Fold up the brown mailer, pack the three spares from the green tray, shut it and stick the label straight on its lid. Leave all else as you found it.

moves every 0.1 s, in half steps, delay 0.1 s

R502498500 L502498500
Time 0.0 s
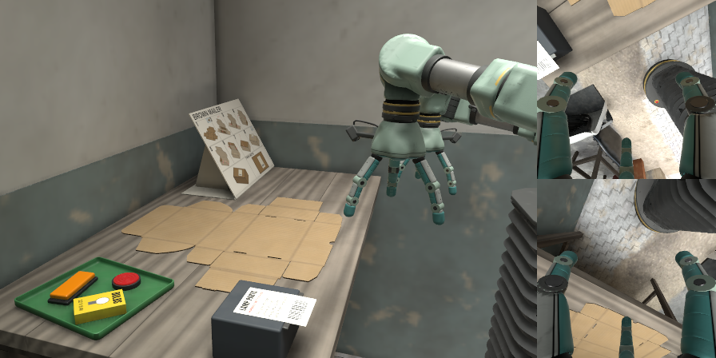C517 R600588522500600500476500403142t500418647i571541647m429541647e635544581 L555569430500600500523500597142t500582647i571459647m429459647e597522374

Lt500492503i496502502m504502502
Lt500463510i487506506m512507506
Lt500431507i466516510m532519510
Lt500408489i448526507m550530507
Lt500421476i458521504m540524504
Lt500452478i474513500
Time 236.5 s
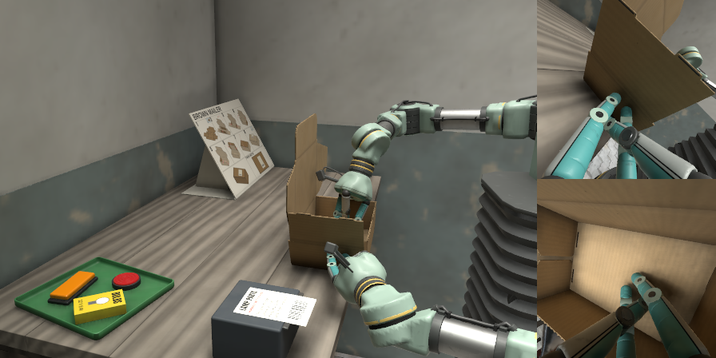C517 R545612499465586463549550571028t500534630i512511655m486507655e605555578 L537602449484504599527404508029t500467630i513489655m486492656e608592357

Lm499501499
Ri504525500m492506502 Lm497500500
Ri505525500 L500498502m496500500
Rm492507502 Lm495499500
L496490504502498496500m494499500
Ri503524500m491507502 L485468507507498483500m492498500
Ri502524500 L475444512510500471500m490498500
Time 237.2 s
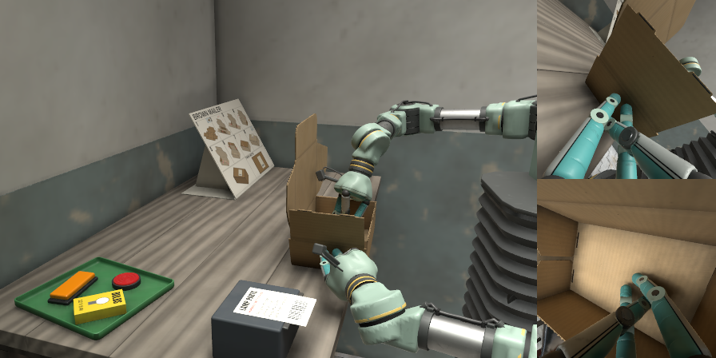C517 R545612499465586463549550571028t500534630i512512655m486507655e605555578 L534602450484503599521403507025t500467630i513488656m490494654e606592360

L467428515513500465500m490497500
Rm490507502 L471424512515502465500m490497500e467468511
L479420508520502474500m488495501e475478510
Rm490508502 L488420501523506482500m495499500e481484510
Rm489508502 L494424499523506490500m498500500e485494511
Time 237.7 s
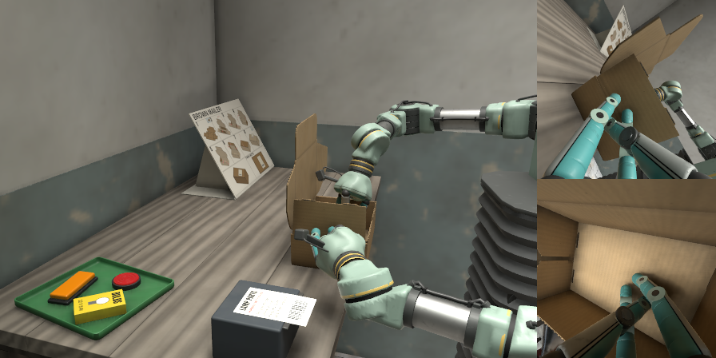C517 R545612499465586463549550571028t500534630i512512655m486507656e605555578 L529589452485497599500400497033t500467630i513488655m480490654e600587361

L498430500520508494500m502502500
L498444502512510499500m502502501
Rm488508502 L501456508506510500500m503502501
L501472516502508502500
Rm488509501 L506484526498508502500m504501500
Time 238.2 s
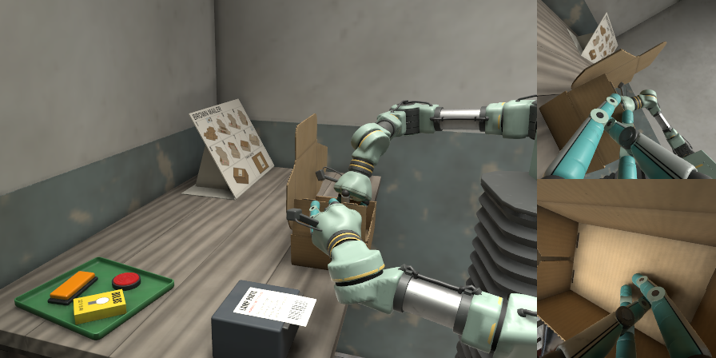C517 R545611499465586463549550571028t500534630i512512655m486507656e605555578 L528575452490486599496401486033t500467630i513488655m479491655e597585363

L511490531492510505500m504501500
Rm487509501 L517492537482514505500
Rm487509501 L522494542469514511500
Rm487509501 L522494550455512514500m502500500
Ri503523501m487510500 L523496556441508517500
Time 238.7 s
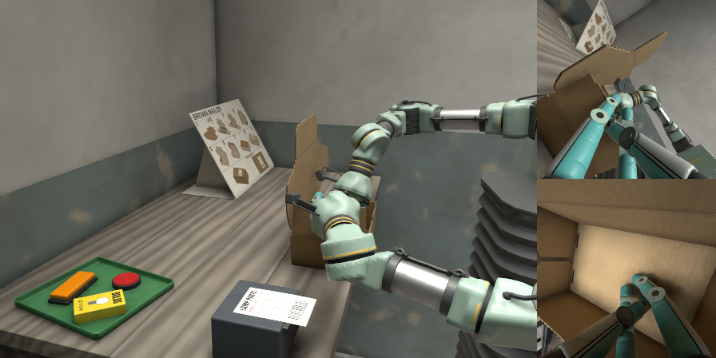C517 R544612499465586463549550571028t500534630i511512654m486507656e605554578 L531573458498493600498400493030t500466630i513488655m483492656e593581365

Rm486510500 L521498562431506520500
Rm485510500 L521504562426504522500
Ri504523500m487509500 L519512563424502522500i500499500
L519518563424500522500
Ri505524500 L517518555431500520500
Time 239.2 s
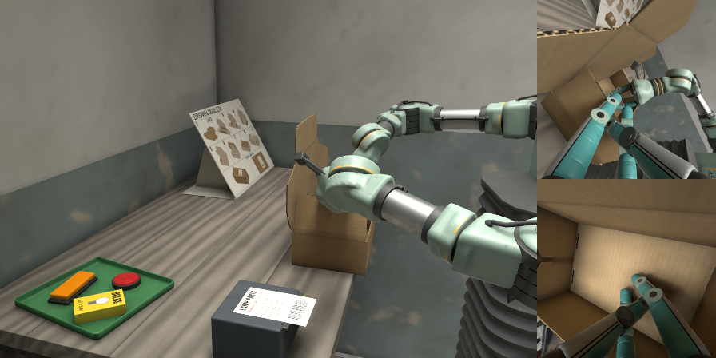C517 R544612499465586463549550571032t500534630i510511655m480509654e605554578 L535575470501538592512408538028t500467630i513490655m486493655e585562367

Ri505523501m493508502 L511512535455498514500i500496500m498498500
Ri505524501m494508503 L505506516477498508500m498497500
Rm495508503 L502502504i501496500
Li501495501
Rm495507503 Lm497498501
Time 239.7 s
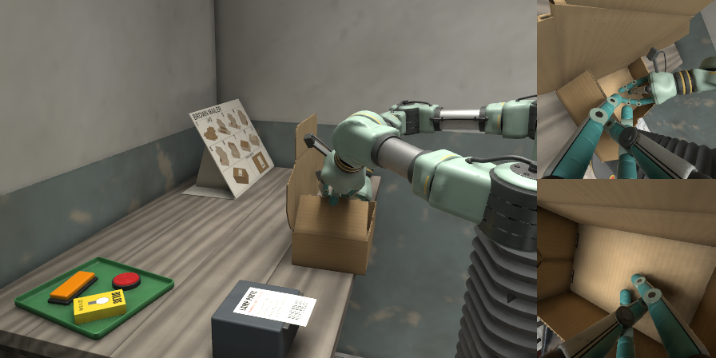C517 R545611499465586463549550571032t500534630i511511655m480510653e605554578 L537577477495565576520426564026t500467630i512490655m488494654e579548374

Ri504523500m495507503 L500502502500500500500
Rm495506503 L505512514482500505500i501495500
Rm495506503 L508526527461500511500i502494500m495498502
L513538541441500517500i502494500m495497502
Ri503523500m495506502 L514544547431500520500i501494500m493497502e463408605
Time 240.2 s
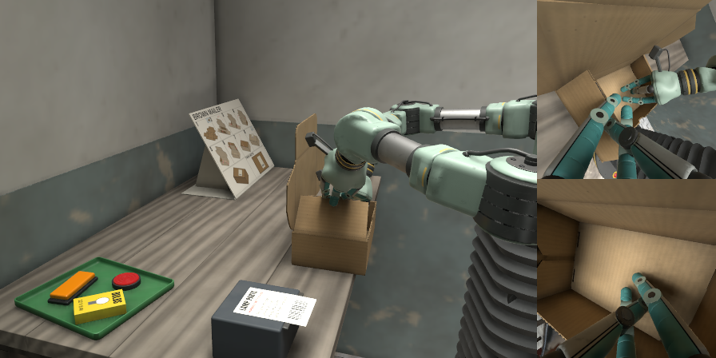C517 R545611499466586463549550571031t500534630i512512656m483509655e605554578 L537579478493570571522432570027t500466630i512489655m488493654e577545377

Rm495506502 L514548543431500520500i500495500m494497501
Rm496506502 L511550537433500520500t500501501i501495501
Ri502522500m495507502 L508554529439500519500i502496501
Ri502522500m494508502 L508558525443500519500
Rm497506501 L506560520447500516500i501500500m498499501
